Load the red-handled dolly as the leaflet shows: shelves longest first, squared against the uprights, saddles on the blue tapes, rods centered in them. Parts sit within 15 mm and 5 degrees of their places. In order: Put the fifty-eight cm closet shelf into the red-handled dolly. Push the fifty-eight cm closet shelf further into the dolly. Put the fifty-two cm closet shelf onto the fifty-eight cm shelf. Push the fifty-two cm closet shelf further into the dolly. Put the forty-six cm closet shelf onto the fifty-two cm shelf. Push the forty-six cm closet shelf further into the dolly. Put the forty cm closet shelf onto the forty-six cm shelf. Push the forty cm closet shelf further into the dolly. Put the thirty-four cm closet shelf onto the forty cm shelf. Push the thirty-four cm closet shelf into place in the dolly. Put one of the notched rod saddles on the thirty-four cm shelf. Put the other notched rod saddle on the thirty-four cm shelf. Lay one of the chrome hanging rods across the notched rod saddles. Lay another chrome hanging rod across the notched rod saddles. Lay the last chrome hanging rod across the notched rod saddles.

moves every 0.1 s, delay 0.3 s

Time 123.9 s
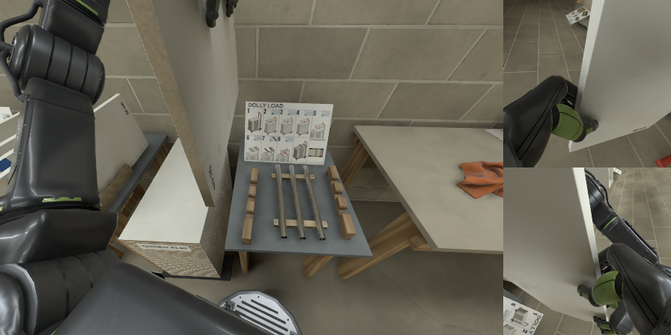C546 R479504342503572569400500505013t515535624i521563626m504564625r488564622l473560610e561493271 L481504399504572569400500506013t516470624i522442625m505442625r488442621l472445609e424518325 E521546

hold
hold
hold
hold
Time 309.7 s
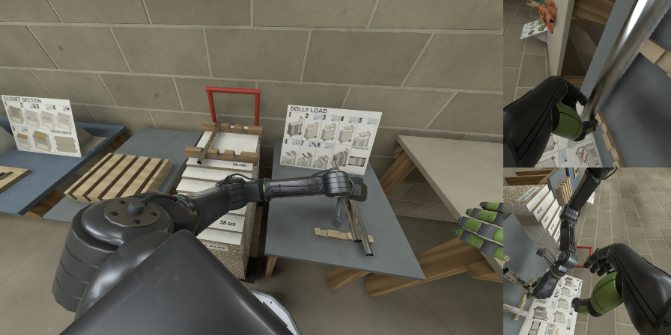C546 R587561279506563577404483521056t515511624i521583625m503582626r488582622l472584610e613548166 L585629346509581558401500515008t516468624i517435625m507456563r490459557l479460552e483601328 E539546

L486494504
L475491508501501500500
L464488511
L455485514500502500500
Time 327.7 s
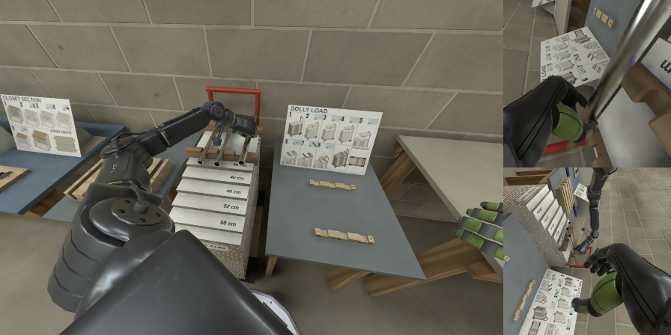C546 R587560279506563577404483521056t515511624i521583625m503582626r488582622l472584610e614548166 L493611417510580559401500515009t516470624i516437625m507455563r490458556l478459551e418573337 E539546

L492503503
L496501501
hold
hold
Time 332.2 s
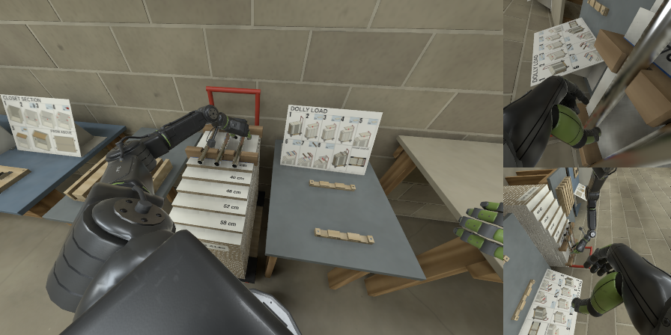C546 R587560279506563577404483521056t515511624i521583625m503582626r488582622l472584610e614548166 L487614419508580559401500514029t516484624i515423625m506456574r490460566l478461559e415571336 E539546

L479474457502498499500
L479475456501498500500
L478476456501498500500
L478476457501498499500
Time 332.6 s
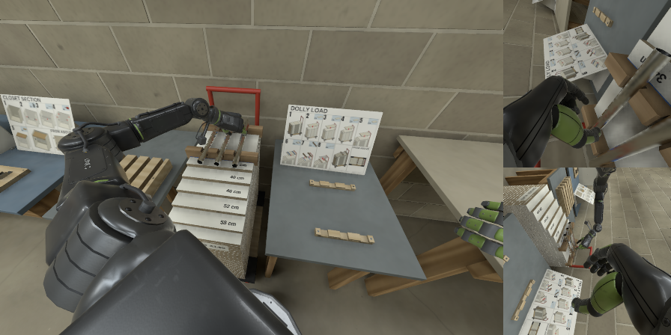C546 R587560279506563577404483521056t515511624i521583625m503582626r488582622l472584610e614548166 L480601405507579562401500511029t516484624i515423625m506456574r490460566l478461559e400550326 E539546

L479477461501497499500
L484483471
L490489481501499500500
L496495491
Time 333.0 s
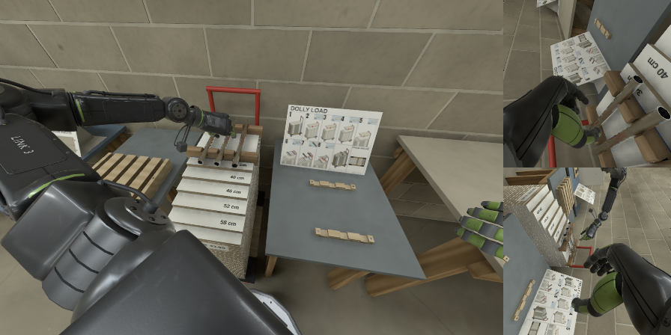C546 R587560279506563577404483521056t515511624i521583625m503582626r488582622l472584610e614548166 L470591387505577563400500508029t516484624i515423625m506456574r490460566l478461559e393524309 E539546

hold
hold
L500499501
hold
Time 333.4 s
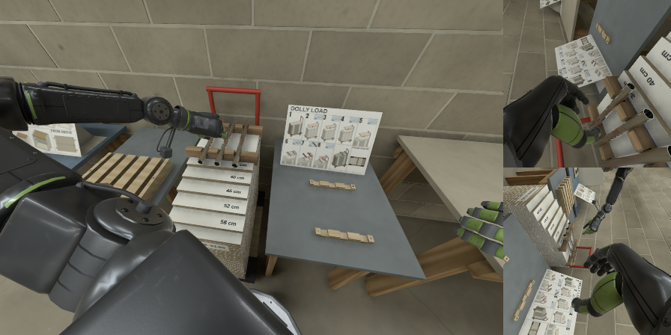C546 R587560279506563577404483521056t515511624i521583625m503582626r488582622l472584610e614548167 L467587380504576565400500507029t516484624i515423625m506456574r490460566l478461559e392521303 E539546

hold
hold
hold
L501500501
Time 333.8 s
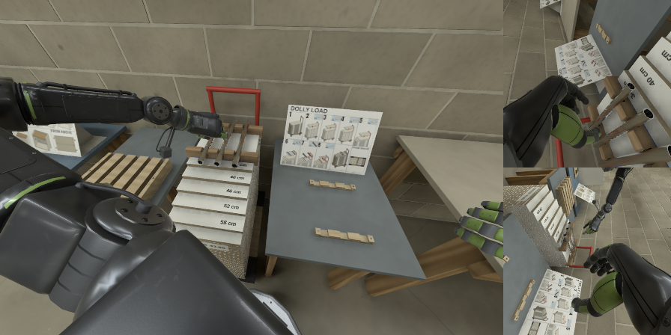C546 R587560279506563577404483521056t515511624i521583625m503582626r488582622l472584610e614548166 L467587380504576564400500507029t516484624i515423625m506456574r490460566l478461559e391521303 E539546

L501500502
L501500501
hold
hold
hold
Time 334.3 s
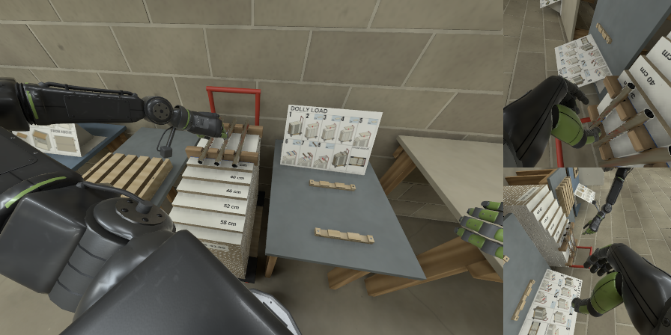C546 R587560279506563577404483521056t515511624i521583625m503582626r488582622l472584610e614548166 L467587380504576564400500507029t516484624i515423625m506456574r490460566l478461559e391521304 E539546

hold
hold
hold
hold
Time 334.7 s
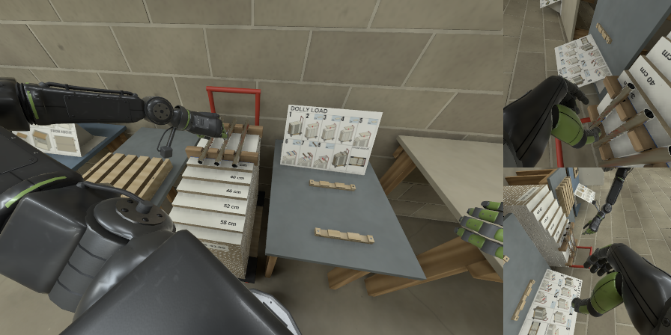C546 R587560279506563577404483521056t515511624i521583625m503582626r488582622l472584610e614548166 L467587380504576564400500507029t516484624i515423625m506456574r490460566l478461559e392521304 E539546

hold
hold
hold
hold
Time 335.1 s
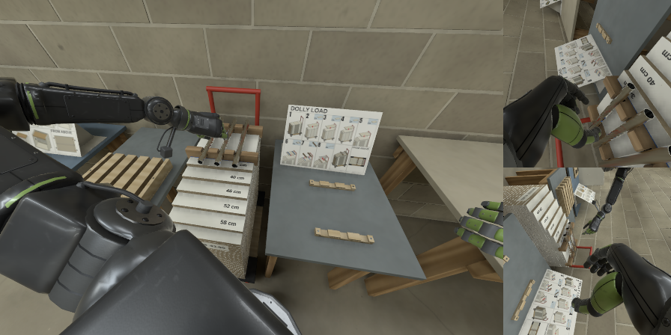C546 R587560279506563577404483521056t515511624i521583625m503582626r488582622l472584610e614548166 L467587380504576564400500507029t516484624i515423625m506456574r490460566l478461559e392521304 E539546

done
